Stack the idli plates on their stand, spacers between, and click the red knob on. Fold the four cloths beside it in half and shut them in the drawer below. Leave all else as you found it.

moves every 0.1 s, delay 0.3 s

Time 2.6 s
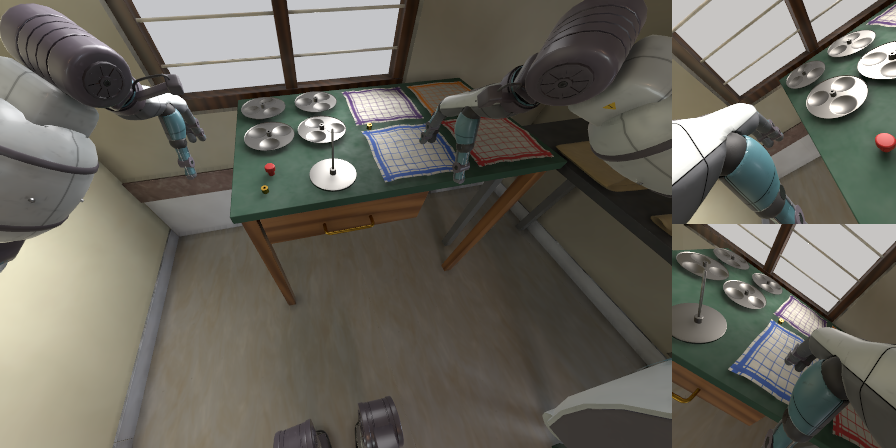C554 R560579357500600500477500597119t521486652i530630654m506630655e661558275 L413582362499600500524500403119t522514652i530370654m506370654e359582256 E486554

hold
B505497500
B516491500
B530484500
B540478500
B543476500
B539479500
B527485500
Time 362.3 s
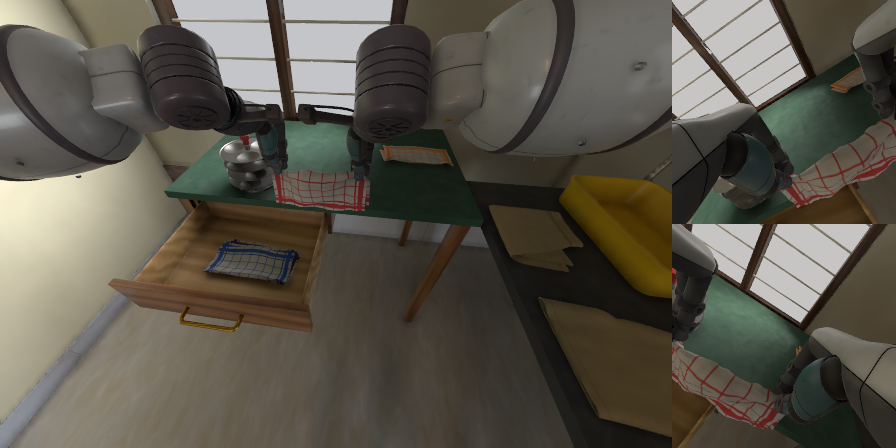C546 R510567359499598518512482598000t520547654i529563655m506560654e621512297 L464568364506598518488518402000t517452654i528439654m506437654e349531289 E507546

R461505499502501500500 L460506500502501500500
R461505499503501500500 L461505500502501500500
R461506499 L461506500502500499500
R462508499503500500500 L462508501503500499500
R463511501504501499500 L463511502504501499500
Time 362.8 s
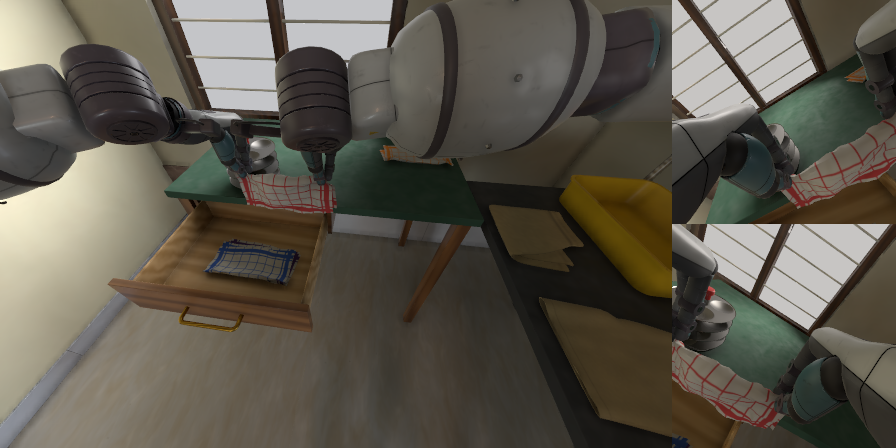C546 R489570358499598521513479597000t520547654i529563655m506560654e601510309 L443571363507598521487522403000t517452654i528439654m506437654e336534268 E507546

R466517504506500499500 L466516505506501499500
R470522507509500499500 L470523508508500499500
R478529510511500499500 L478530511510499499500
R485533512512500499500 L486534512512499498500
R491536513511500499500 L492536513512500498500
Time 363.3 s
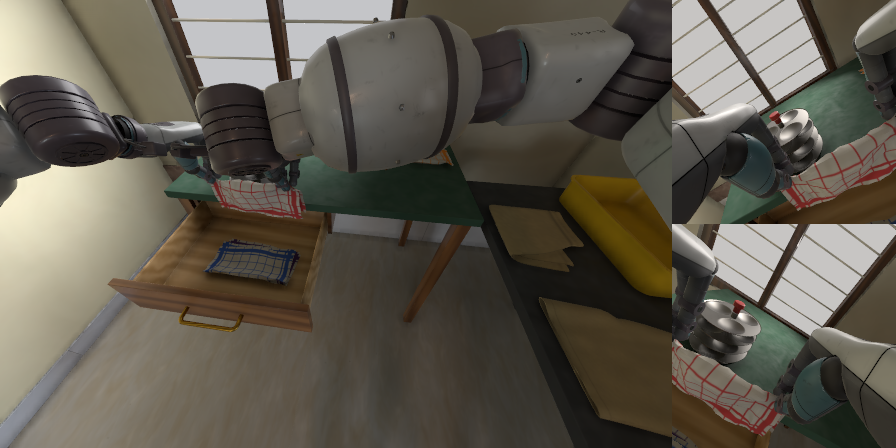C546 R469575359501596528513472595000t520547654i529563655m506560654e579513318 L423576365508596527486528405000t517452654i528439654m506437654e329536248 E507546

R495536514510500499500 L496536513510500498500
R499533512509499499500 L499532513509500499500
R500527510508499499500 L502528511507500499500
R501519507506500500500 L502520507506500499500
R501513505504500500500 L501513504
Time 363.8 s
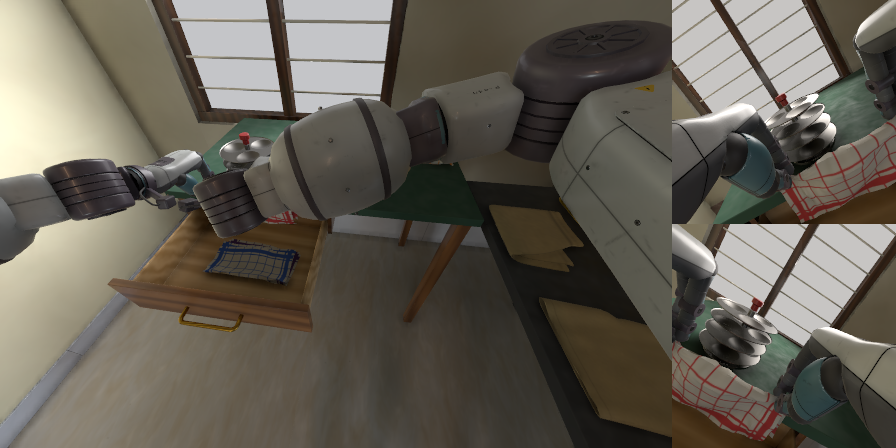C546 R462592366503589546513454588000t520547654i529563655m506560654e566522322 L415593372510589545488546412000t517452654i528439654m506437654e327538242 E507546

L501506502502500500500
hold
R500500500
hold
hold
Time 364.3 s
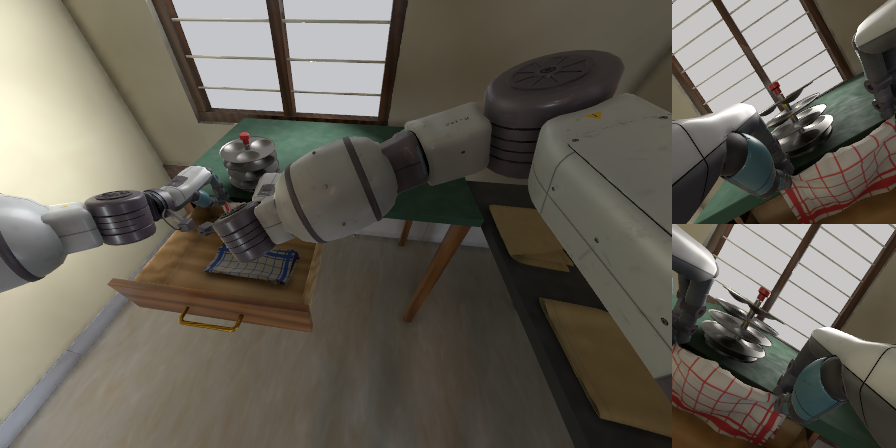C546 R462602370504584554511446583000t520547654i529562655m506560654e563528323 L416602376512584553489554417000t517452654i528439654m506437654e328541246 E507546

hold
hold
hold
hold
hold
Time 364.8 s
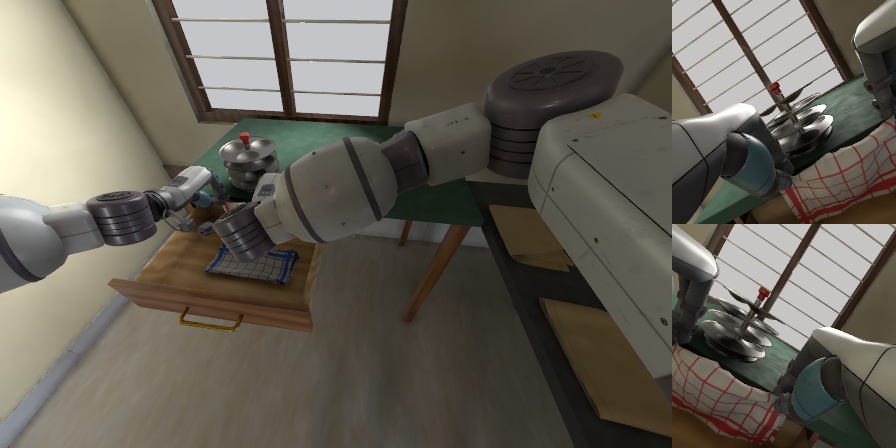C546 R462602370504584554511446583000t520547654i529562655m506560654e563528323 L416602376511584553489554417000t517452654i528439654m506437654e328541246 E507546

hold
R500502499 L500503499
R500506498 L500506498
R500511497 L499511497
R499514497 L499515496
R499516495 L499517495
R499517492 L499516493
R499515489499501500500 L499515489499500500500
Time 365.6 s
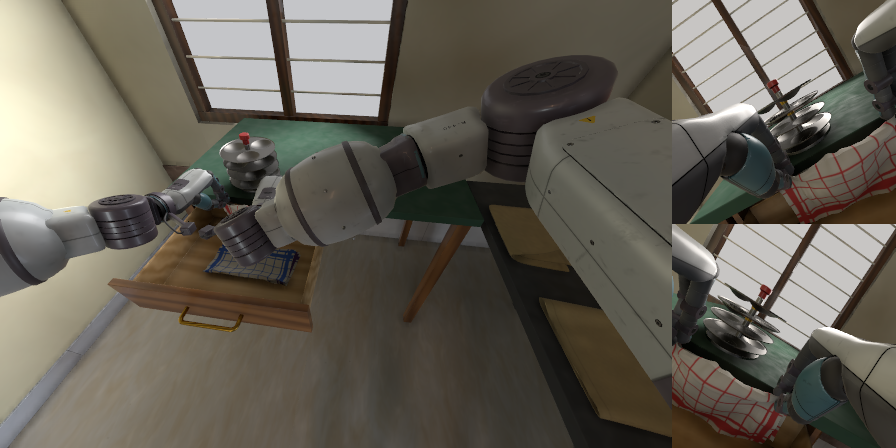C546 R462604369504584554511446583000t520547654i529562655m506560654e562529323 L416605375511584553489554417000t517452654i528439654m506437654e328542246 E507546

R499513487498501500500 L499513486
R499511485498500500500 L498512485498500500500
R498511485498500500500 L498511485
R498511485498500500500 L499511485497500501500
R498511485497500500500 L498512485496500501500
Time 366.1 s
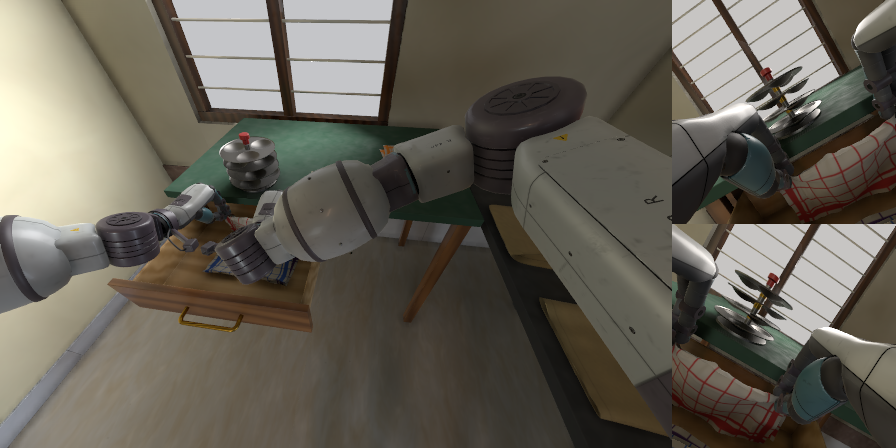C546 R461612365504585553512447584000t520547654i529562655m506560654e560534323 L415613370511584553489554416000t517452654i528439654m506437654e328543245 E507546

R498510485496500501500 L498511486496500500500
R498510485496500501500 L498510485496500500500
R499511485496500500500 L499510485496500501500
R499511485496500500500 L498511485496500501500
R498511485496500501500 L498511485496500501500
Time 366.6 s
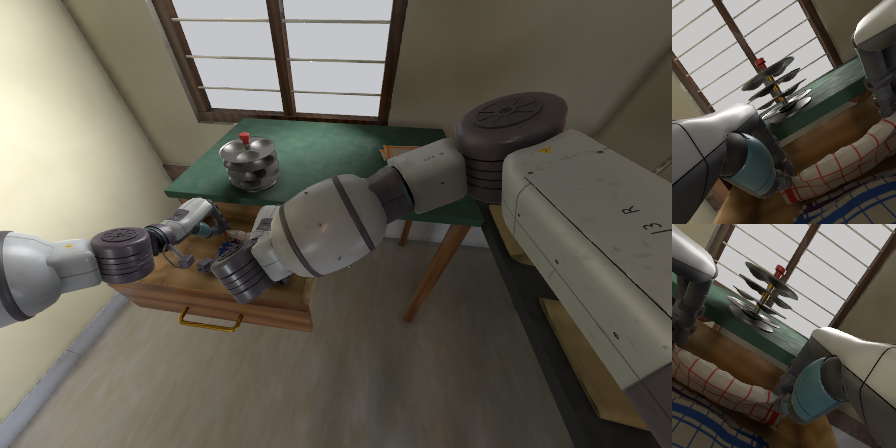C546 R460618356503587549512451586000t520547654i529563655m506560654e558539323 L414619362511587548488549414000t517452654i528439654m506437654e327542241 E507546

R498510486495500501500 L498510485495501500500
R498510486495500500500 L499510485495501500500
R499510486495500500500 L499511486495500501500
R499509487495500501500 L498510488495500501500
R499507489496500501500 L498508490495500501500
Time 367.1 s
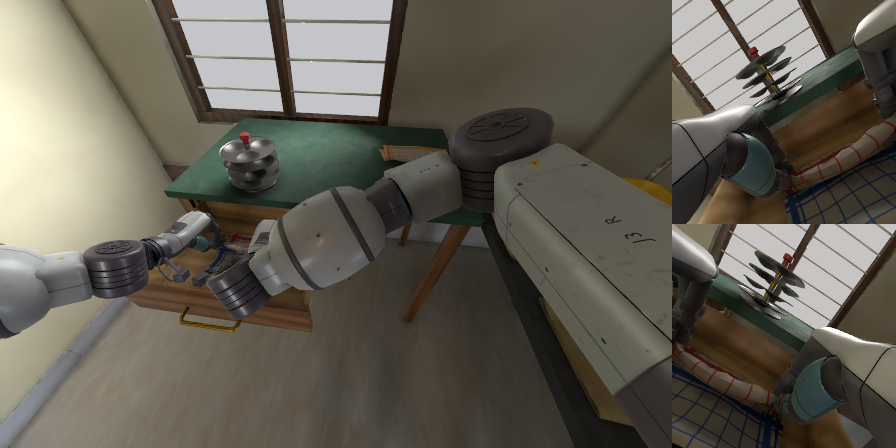C546 R459624348502591542513458590000t520547654i529563655m506560654e558543323 L413625354510591541487542410000t517452654i528439654m506437654e326540237 E507546

R499506492497500500500 L499505492
R499504495498500500500 L499504495498500500500
R499502498 L499502497
L500501499
R500500500
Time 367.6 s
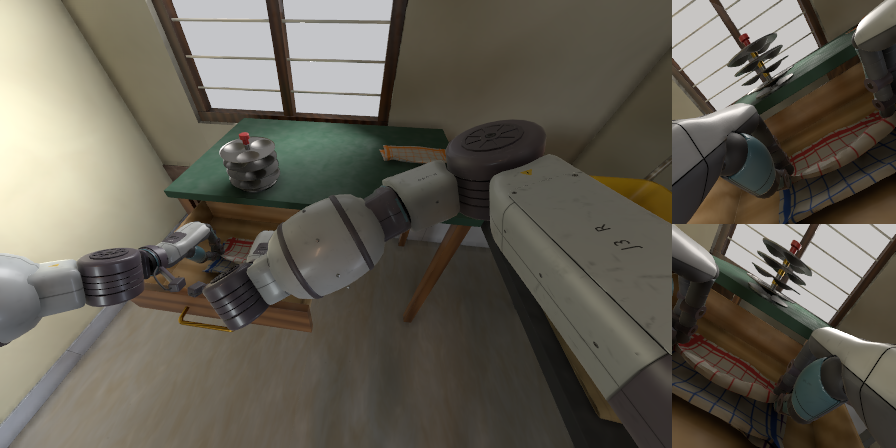C546 R459629341502594535513465593000t520547654i529563655m506560654e557547323 L412630347509594534487535407000t517452654i528439654m506437654e326539236 E507546

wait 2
R500499500t503523492i499485494m501495498 L500499500t506477492i501514495
R500498499t502512495i500495497m500504499 L500498499t505489495i502503498m500498498
R500498499t502495499i501514501m500515500 Lt504506499i502485502m500486500
R500498499t501485500i501515499m500517500 L500498499t503516500i500483500m500481500
R500498499t501482501i500521500m500518501 L500498499t503519501i500477501m500482501
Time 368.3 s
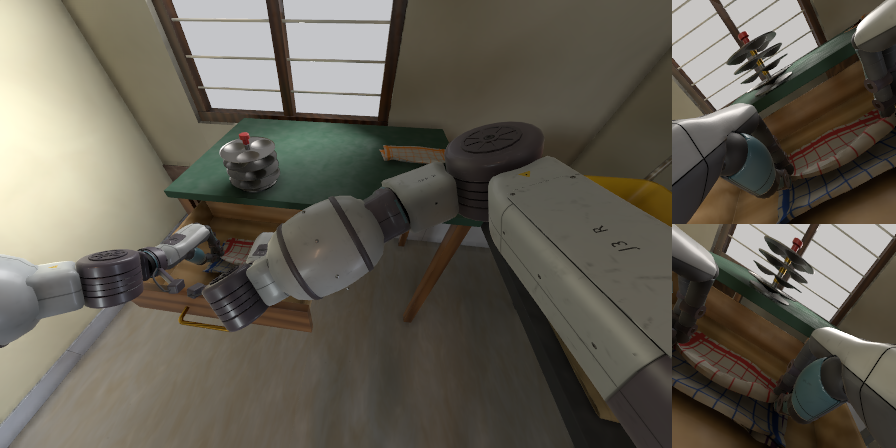C546 R458629341501594534513466593000t520547654i529563655m506560654e557547323 L412630347509594533487534407000t517452654i528439654m506437654e326539235 E507546

R500498498t500489501i500512500m500512501 L500498499t501512500i500487499m500491500
R500498497499500500500m500506501 L500497497499500500500t500504500i500494499m500497500
R500496496497500500500 L500496495498500501500
R500492494495500501500 L499492494496500501500t500499500
R499489494494500501500 L499489494495500501500t500499500
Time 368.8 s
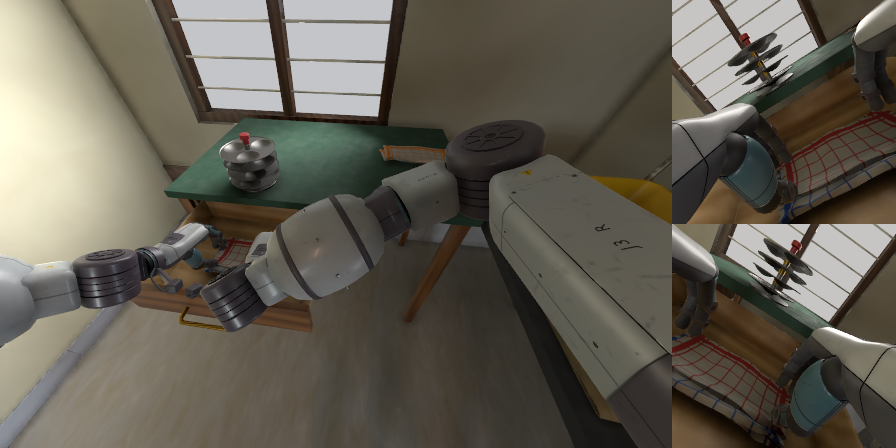C546 R458628340501594534513466593031t521532653i530584655m506583654e557547323 L412629346509594533487534407032t521469653i530416655m506416654e326539234 E507546

R499486496494500501500 L499487497494500501500
R500485499493500501500 L500485500493500501500
R502483502493500501500 L501483502492500500500
R504481504493500500500 L502481504493500501500
R505481505494500500500 L504480505495500501500
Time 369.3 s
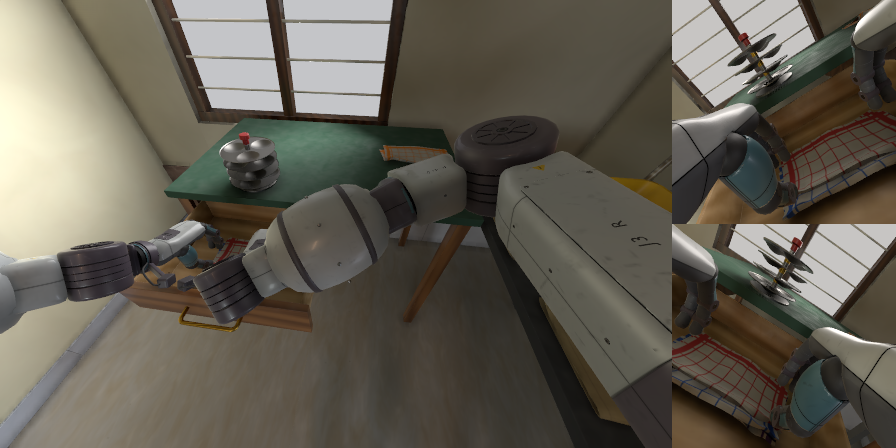C546 R458624337500596526514474596033t521531654i530585655m506584655e560544323 L412625343507596526486527405032t521468653i530415654m506416654e325536232 E507546

R506481507496500500500 L505481506496500501500
R507482507497500501500 L505481507496500501500
R507482507496500501500 L505481507496500501500
R507482507496500500500 L505481507497500501500
R507482507497500500500 L505481507497500501500
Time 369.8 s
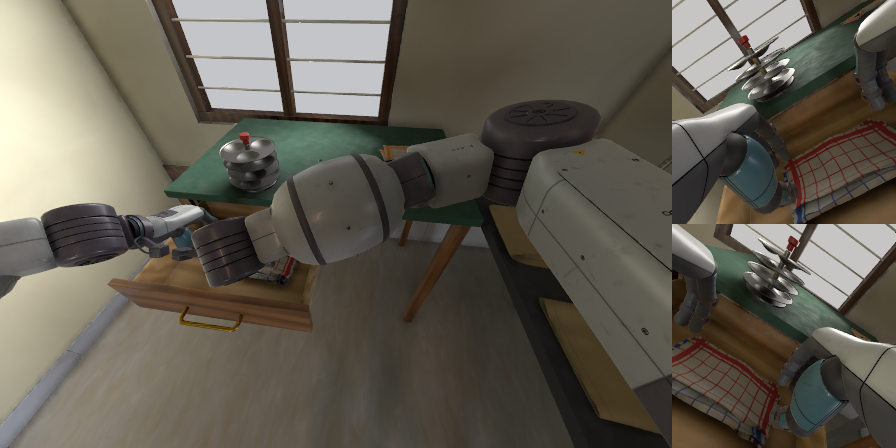C546 R460614339499599515514485598033t521531654i530585655m506584655e567538323 L413615345506599515486516402032t521468653i530415654m506416654e326536234 E507546

R506483506497500500500 L504484506497500501500
R506486505497500500500 L503486506497500501500
R504490503 L502490505
R502494502499500500500 L502493503499500500500
R501497502
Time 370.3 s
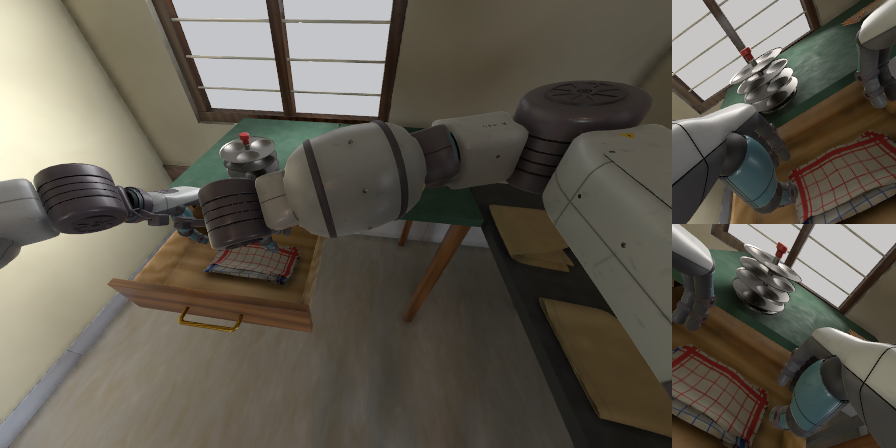C546 R464604342499600509514491599033t521531654i530585655m506584655e573533321 L416605348504600509486509401032t521468653i530415654m506416654e326537239 E507546

hold
R500500500
hold
R501500500 L501500500t500503500i500498500m500497500
R506498501t500497500i500503500m500504500 L506498501t500506500i500494500m500494500
